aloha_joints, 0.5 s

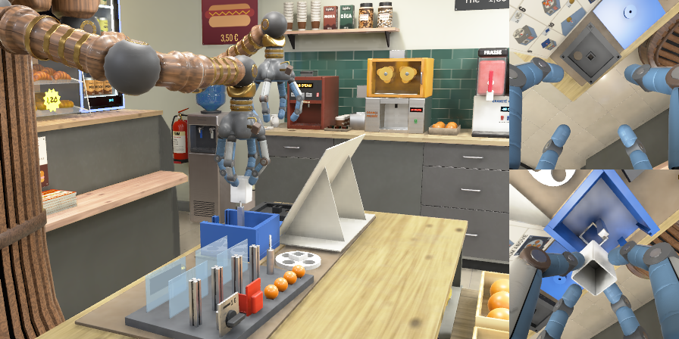R joints 26 75 -93 100 75 -91 -90, 640 -9 202, -1 -1 -100, -96 27 1, 41, tips 0 -31 180, 38 0 179, 0 30 180, -38 0 179. L joints 51 68 -66 101 71 -116 117, 692 327 341, 0 0 -100, -24 -97 0, 109, tips 0 65 179, 64 0 179, 0 -64 179, -64 0 179. Torso joints 515. Base. Camera 890 -1460 493, -14 97 -18, 99 14 -1
[0.891, 1.186, -1.160, 1.769, 1.235, -2.017, 2.043, 0.56, 0.000, 0.065, 0.179, 0.064, 0.000, 0.179, 0.000, -0.064, 0.179, -0.064, 0.000, 0.179, 0.461, 1.314, -1.615, 1.752, 1.314, -1.581, -1.570, 0.21, 0.000, -0.031, 0.180, 0.038, 0.000, 0.179, 0.000, 0.030, 0.180, -0.038, 0.000, 0.179, 0.515, 0.000, 0.000, 0.000]

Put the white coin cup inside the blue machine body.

[0.891, 1.185, -1.160, 1.768, 1.235, -2.017, 2.041, 0.56, 0.000, 0.065, 0.179, 0.064, 0.000, 0.178, 0.000, -0.064, 0.178, -0.064, 0.000, 0.178, 0.466, 1.277, -1.644, 1.737, 1.268, -1.546, -1.582, 0.14, 0.000, -0.023, 0.176, 0.038, 0.000, 0.179, 0.000, 0.019, 0.175, -0.038, 0.000, 0.179, 0.515, 0.000, 0.000, 0.000]
